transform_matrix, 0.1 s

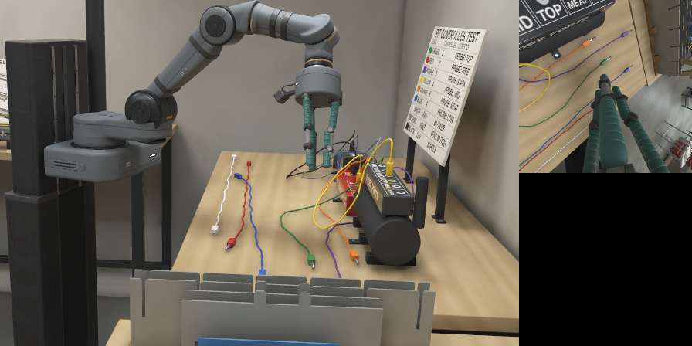R 690 -140 1049, 15 -44 -88, 56 -70 44, 28. Base. Camera 1033 -1457 1347, -33 92 -23, 94 34 3
matrix: 0.817 0.558 0.147 0.690 0.558 -0.701 -0.444 -0.140 -0.144 0.445 -0.884 1.049; gripper: 0.028
base: 0.000 0.000 0.000

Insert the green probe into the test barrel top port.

matrix: 0.743 0.653 0.147 0.688 0.619 -0.588 -0.521 -0.147 -0.254 0.478 -0.841 1.037
